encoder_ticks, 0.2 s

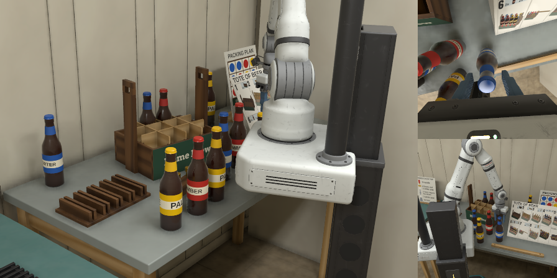R joints 74 19 138 0 23 -41, 153 -331 206, 0 0 -100, -55 -83 0, 56. Torso joints 602. Base. Camera -62 1393 733, 23 -91 -35, -97 -25 2
2893,2268,3621,2047,2304,1585,56,602,0,0,2048

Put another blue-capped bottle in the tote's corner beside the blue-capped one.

2893,2275,3623,2047,2294,1585,56,602,0,0,2048
